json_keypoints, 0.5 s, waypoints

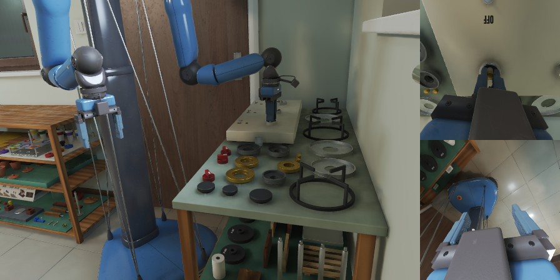R 215 -220 129, 0 0 -100, 0 -100 0, 94. L 376 386 78, 0 0 -100, -27 96 0, 15. Base. Camera 1044 -543 384, -70 63 -32, 68 73 -7
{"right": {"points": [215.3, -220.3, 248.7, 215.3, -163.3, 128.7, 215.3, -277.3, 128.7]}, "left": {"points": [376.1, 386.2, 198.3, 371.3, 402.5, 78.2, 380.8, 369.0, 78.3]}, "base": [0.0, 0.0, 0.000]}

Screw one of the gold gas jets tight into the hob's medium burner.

{"right": {"points": [215.4, -219.7, 249.0, 215.4, -162.8, 129.0, 215.4, -276.8, 129.1]}, "left": {"points": [376.0, 386.8, 198.3, 380.2, 395.4, 78.2, 371.0, 377.6, 78.3]}, "base": [0.0, 0.1, 0.000]}
